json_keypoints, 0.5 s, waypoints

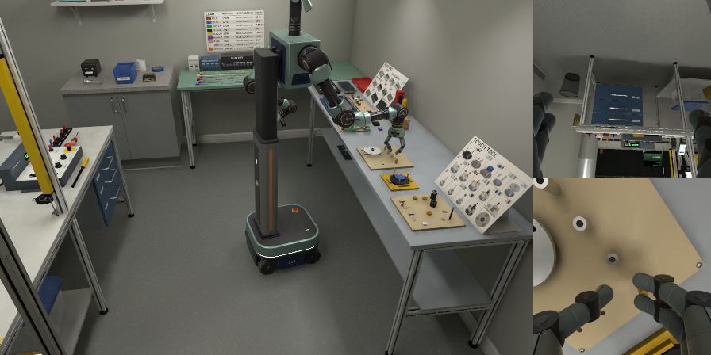R 535 -356 928, 3 -4 -100, 67 -74 5, 19, tips 0 -17 144, 12 18 146, -12 19 145. L -27 299 848, -76 10 -65, -14 -99 0, 126, tips 0 75 145, 12 -74 147, -12 -74 147. Base. Camera -720 -1947 1964, 25 80 -54, 95 -30 -1
{"right": {"points": [531.1, -351.0, 1047.4, 521.8, -341.2, 926.6, 547.7, -369.9, 928.5], "thumb": [0.0, -17.2, 143.8], "index": [11.5, 18.3, 145.6], "middle": [-11.5, 18.9, 145.4]}, "left": {"points": [63.7, 286.3, 925.1, -37.3, 226.5, 848.0, -17.0, 371.1, 847.5], "thumb": [0.0, 75.1, 145.5], "index": [11.5, -74.1, 146.5], "middle": [-11.5, -74.1, 146.5]}, "base": [0.0, 0.0, 0.000]}

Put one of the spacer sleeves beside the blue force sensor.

{"right": {"points": [541.1, -323.8, 1034.4, 530.8, -312.7, 913.4, 560.5, -345.5, 915.9], "thumb": [0.0, -21.6, 145.7], "index": [11.5, 19.8, 146.6], "middle": [-11.5, 19.9, 146.2]}, "left": {"points": [63.5, 286.0, 925.2, -37.4, 226.2, 848.0, -17.1, 370.9, 847.6]}}
